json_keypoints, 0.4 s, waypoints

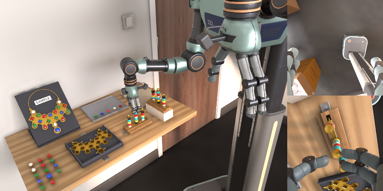R 435 -223 101, 0 0 -100, -10 99 0, 18, tips 0 -19 130, 12 17 130, -12 16 130. L 349 385 495, 0 0 -100, 0 -100 0, 126, tips 0 75 145, 12 -74 147, -12 -74 147. Base. Camera 630 745 739, -22 -84 -49, -95 29 -8
{"right": {"points": [435.0, -223.1, 221.4, 437.3, -242.5, 101.4, 433.5, -204.3, 101.3], "thumb": [0.0, -18.7, 129.9], "index": [11.5, 17.4, 130.5], "middle": [-11.5, 16.3, 130.4]}, "left": {"points": [349.7, 384.7, 615.3, 349.4, 311.5, 495.4, 349.4, 457.6, 495.2], "thumb": [0.0, 75.1, 145.4], "index": [11.5, -74.1, 146.5], "middle": [-11.5, -74.1, 146.5]}, "base": [0.0, 0.0, 0.000]}

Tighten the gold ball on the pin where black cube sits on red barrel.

{"right": {"points": [423.0, -228.3, 252.5, 412.6, -244.5, 132.5, 433.0, -212.0, 132.5], "thumb": [0.0, -18.6, 130.0], "index": [11.5, 17.3, 130.3], "middle": [-11.5, 16.6, 130.0]}, "left": {"points": [349.1, 384.8, 615.3, 349.0, 311.7, 495.3, 349.0, 457.8, 495.3]}, "base": [0.1, 0.0, 0.000]}
